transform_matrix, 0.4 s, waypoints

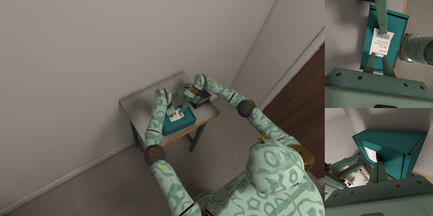R 623 -79 98, -25 74 -63, -8 -66 -75, 0. L 629 4 124, -3 -26 -97, -99 13 0, 22. Base. Camera 192 360 1076, 44 -30 -85, -53 -85 3
right matrix: 0.965 -0.080 -0.249 0.623 0.135 -0.660 0.739 -0.079 -0.223 -0.747 -0.627 0.098; gripper: 0.000
left matrix: -0.127 -0.991 -0.030 0.629 -0.957 0.130 -0.257 0.004 0.259 -0.004 -0.966 0.124; gripper: 0.022
base: 0.000 0.000 0.000

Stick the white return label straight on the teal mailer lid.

right matrix: 0.965 -0.082 -0.249 0.623 0.133 -0.665 0.735 -0.080 -0.226 -0.742 -0.631 0.096
left matrix: -0.126 -0.992 -0.029 0.630 -0.957 0.129 -0.258 -0.004 0.260 -0.005 -0.966 0.098
base: -0.001 0.000 0.000
